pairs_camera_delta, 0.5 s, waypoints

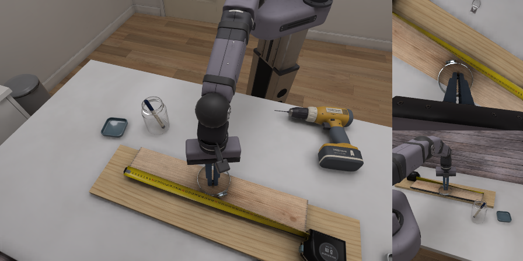R 48 145 652, 5 68 73, -100 6 1, 6. Camera 670, -4 -60 -80

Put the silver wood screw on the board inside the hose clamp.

position x=+0 y=-2 z=-2 grip=+11
